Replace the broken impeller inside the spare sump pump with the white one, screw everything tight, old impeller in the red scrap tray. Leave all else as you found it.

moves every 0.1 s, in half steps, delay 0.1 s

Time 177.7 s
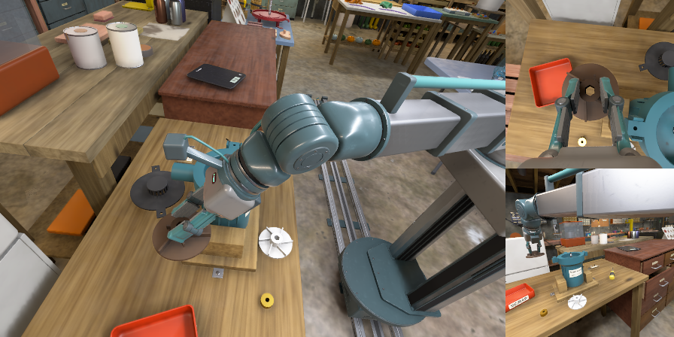C544 R478588300436577493488499599028e537546314

R463592391498484499500
R467610410497484501500
R475624424499484502500
R481628440500486500500
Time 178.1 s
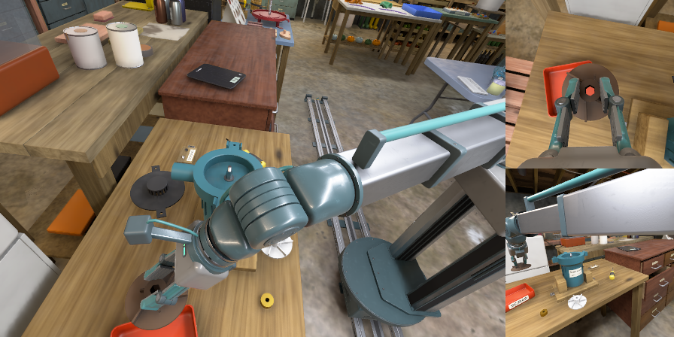C544 R472605283437577487479500598028e530562302

R484622451500488500500
R488598464500490500500
R491570473500492500500
R495538485
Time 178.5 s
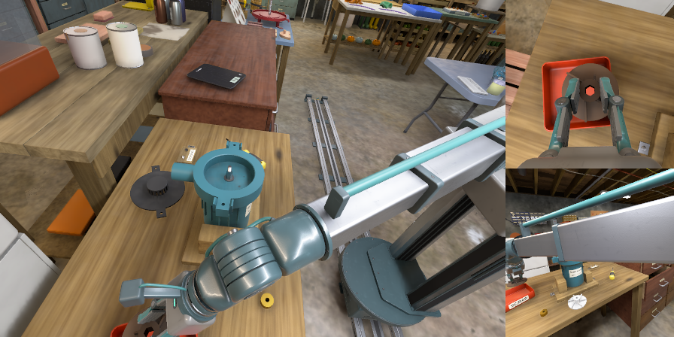C544 R469622277438576483474500596028e527575298

hold
R501504498
hold
hold
R510506488
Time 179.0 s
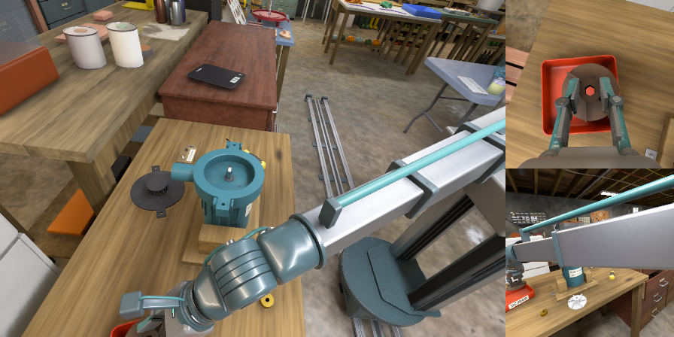C544 R469626275438577482472500596028e526579297

R518516476
R523536467
R521554471
R515568481
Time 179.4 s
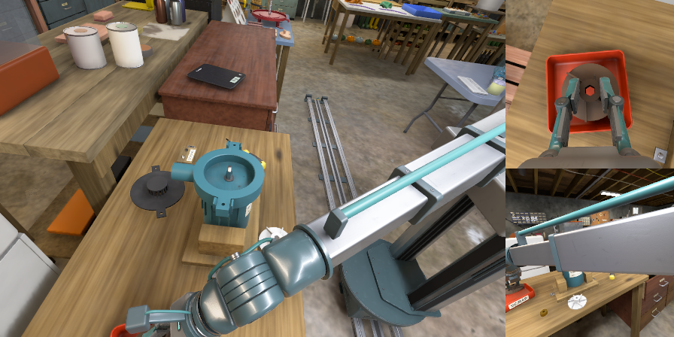C544 R472630271438576482472500596028e529584293

R508574491
R502564497
R500548500
R500526500
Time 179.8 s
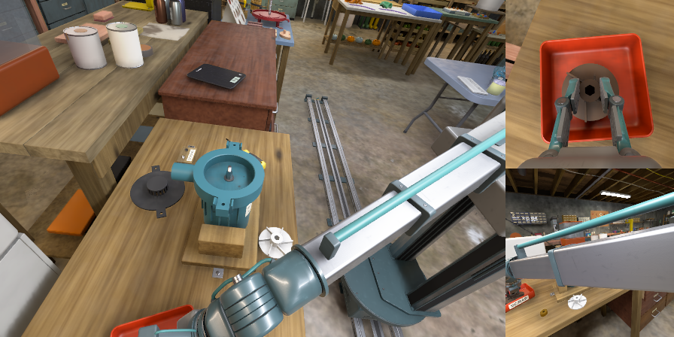C544 R473642270438577482472500596028e530594292

hold
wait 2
R502502501
R500506500
R500510500
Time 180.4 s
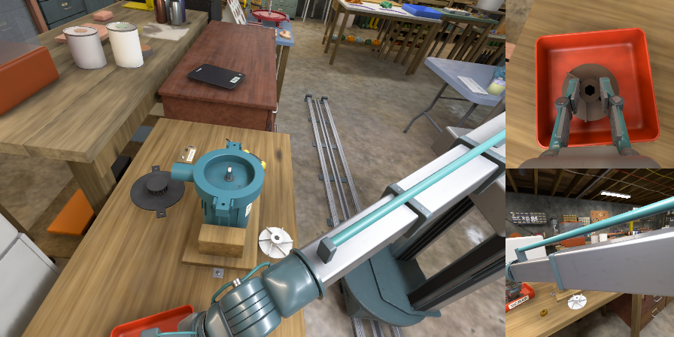C544 R473643270438577482472500596028e530595292

R500514500
R500500500
hold
hold
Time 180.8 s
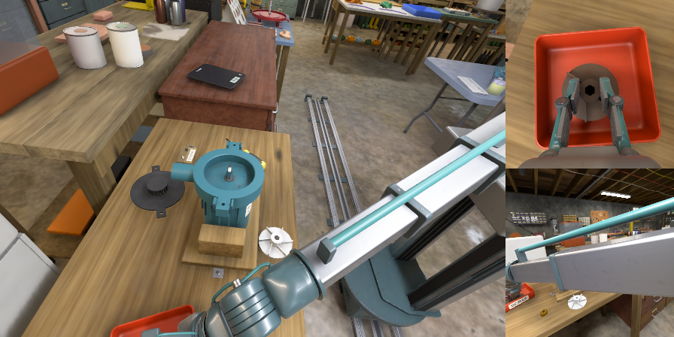C544 R473644270438576482472500596028e530595292

hold
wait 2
R500500500500500500517
hold
hold
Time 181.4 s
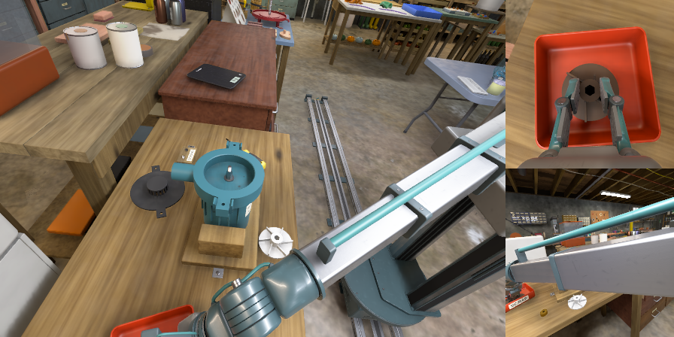C544 R473643270438577482472500596031e530595292

hold
hold
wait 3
R500482500
R500462500
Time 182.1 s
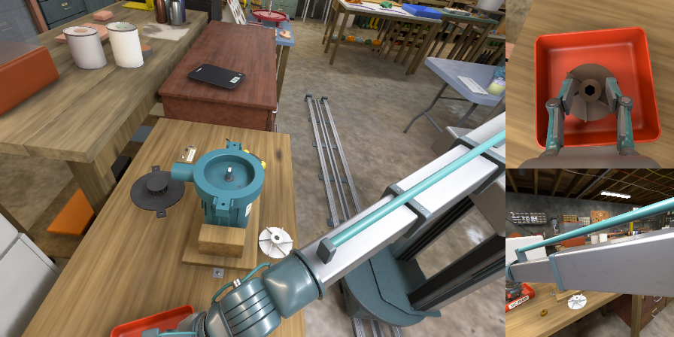C544 R473643270438577482472500596045e530595292

R501428503
R508406510499504497500
R532412535500516493500
R562436563499530487500
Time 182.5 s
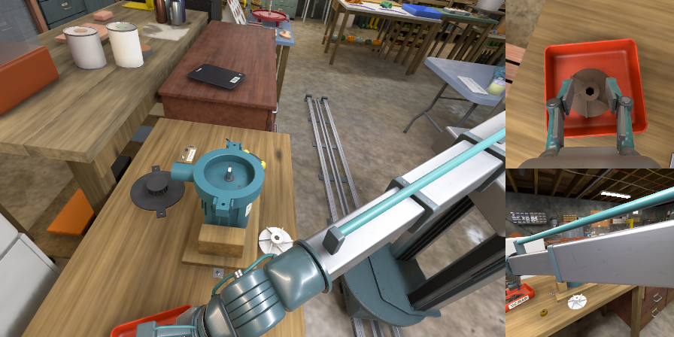C544 R474632271439577483473500596046e531582293

R583470589500542486500
R595492601501550484500
R599506606502554485500
R600510607503556488500
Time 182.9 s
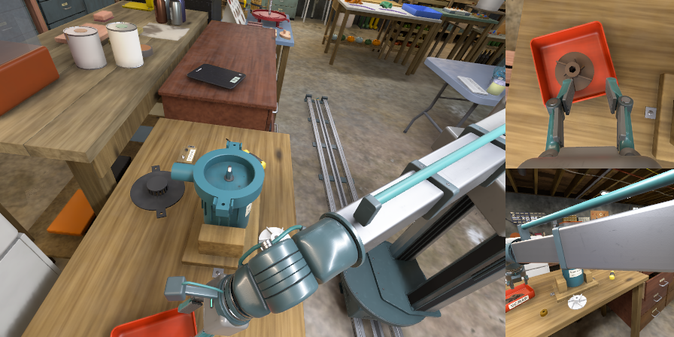C544 R488626285443582497497502600045e543577300

R600510607504556493500
R600510607505558496500
R600508607506558499500
R600508607506560502500
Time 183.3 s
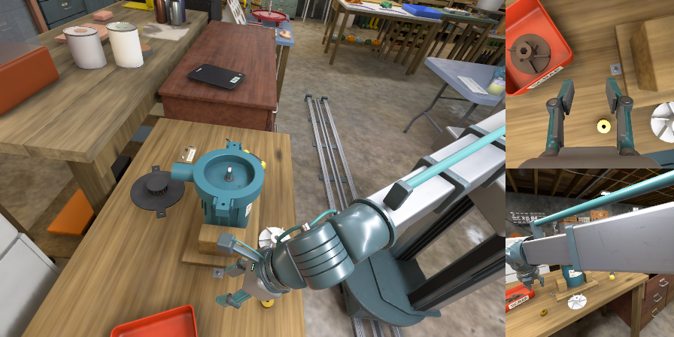C544 R505628303449584516530500595046e557577307

R600508607508560505500
R599508606509560508500
R593508600510556511500
R584506592509550513500
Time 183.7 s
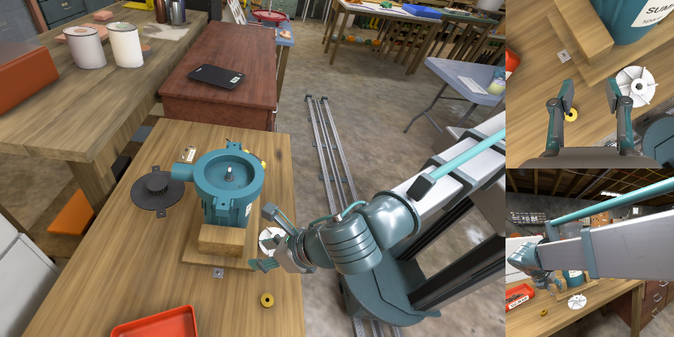C544 R522629321455582537561498579046e570579314

R568504572507540512500
R548502552505530510500
R527502529
hold
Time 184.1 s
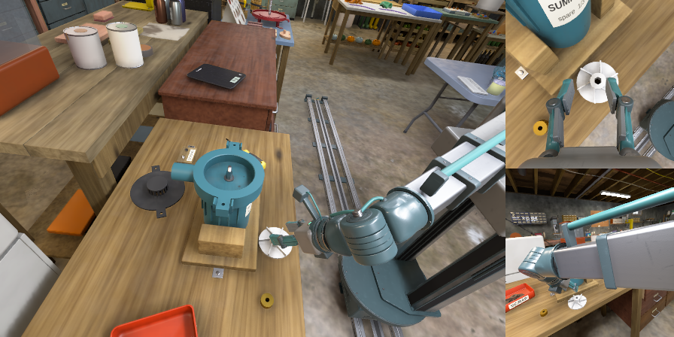C544 R533629333460577549577500563046e578582318

hold
hold
R498518503
R494536510500496500500
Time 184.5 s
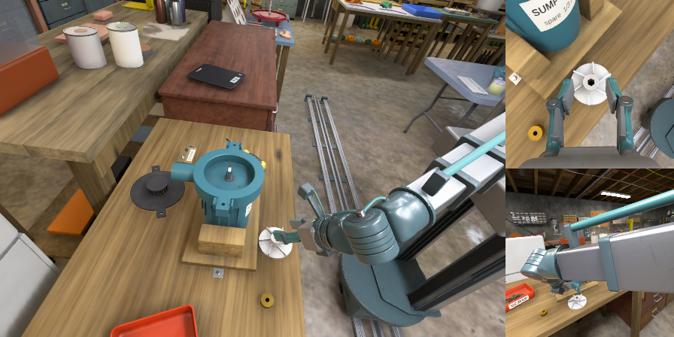C544 R534630334460577550578500562046e578582318

R489558517500494500500
R487568520500492500500
R488564519
R490550512500496500500
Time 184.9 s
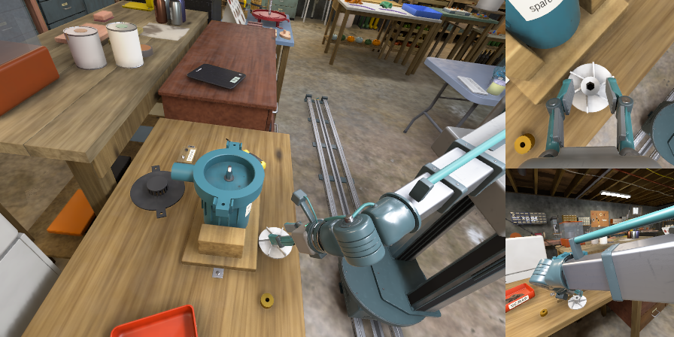C544 R532639337458577549576500565046e577589320

R494530506
R498514503
hold
hold
